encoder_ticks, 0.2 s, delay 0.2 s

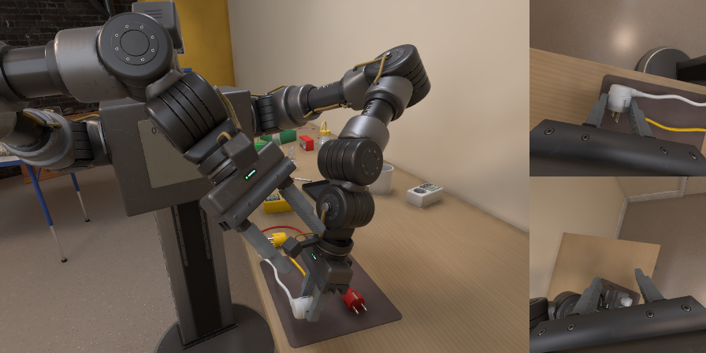R joints 116 15 -96 96 -57 1 -14, 602 26 279, 43 45 -78, 29 -89 -35, 59. L joints 110 22 -125 105 -41 17 -108, 504 104 55, -7 -31 -95, -97 22 0, 36. Torso joints 645. Base. Camera 881 -141 503, -84 38 -37, 44 90 -6
3372,2214,957,3135,1397,2064,1883,59,3299,2295,625,3243,1578,2246,821,36,645,0,0,2048

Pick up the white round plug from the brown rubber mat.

3390,2172,966,3077,1386,2092,1880,59,3245,2431,696,3156,1684,2398,798,26,645,0,0,2048
